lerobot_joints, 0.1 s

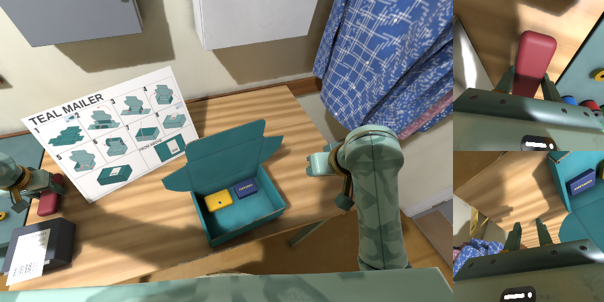R joints 3 10 -2 132 63 -141 62, 378 -258 973, 37 0 -93, -1 100 0, 31. L joints 51 64 -84 63 99 -53 29, 418 555 820, 13 4 -99, -26 97 1, 52. Torso joints 429. Base. Camera 111 -3 1456, 58 -3 -82, -5 -100 0
{"right_j1.pos": 2.6, "right_j2.pos": 9.8, "right_j3.pos": -1.7, "right_j4.pos": 132.3, "right_j5.pos": 63.3, "right_j6.pos": -140.7, "right_j7.pos": 62.1, "right_grip.pos": 28, "left_j1.pos": 51.0, "left_j2.pos": 64.1, "left_j3.pos": -84.4, "left_j4.pos": 62.8, "left_j5.pos": 99.3, "left_j6.pos": -52.5, "left_j7.pos": 29.1, "left_grip.pos": 47, "t1.pos": 429.2, "forward.pos": 0.0, "left.pos": 0.0, "turn_left.pos": 0.0}

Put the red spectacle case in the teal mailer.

{"right_j1.pos": 2.6, "right_j2.pos": 9.8, "right_j3.pos": -1.7, "right_j4.pos": 132.3, "right_j5.pos": 63.3, "right_j6.pos": -140.7, "right_j7.pos": 62.1, "right_grip.pos": 28, "left_j1.pos": 54.1, "left_j2.pos": 69.0, "left_j3.pos": -83.9, "left_j4.pos": 70.4, "left_j5.pos": 98.2, "left_j6.pos": -57.3, "left_j7.pos": 34.3, "left_grip.pos": 41, "t1.pos": 429.4, "forward.pos": 0.0, "left.pos": 0.2, "turn_left.pos": 0.0}
